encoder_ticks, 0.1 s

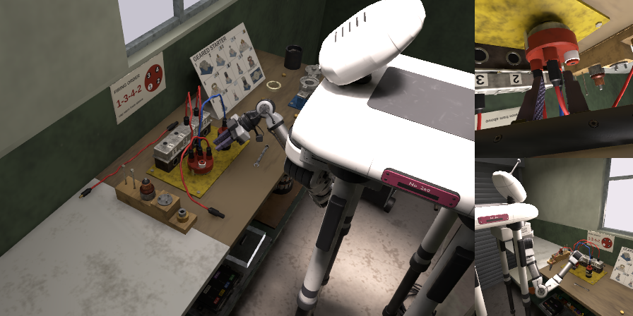R joints 105 33 -69 123 -99 93 139, 631 -171 126, 56 54 -63, -70 71 0, 26. Torso joints 669. Base. Camera 30 824 1145, 34 -65 -68, -87 -49 4
3244,2425,1259,3444,918,3101,3629,26,669,0,0,2048

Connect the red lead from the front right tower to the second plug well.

3261,2451,1287,3458,961,3126,3610,26,669,0,0,2048
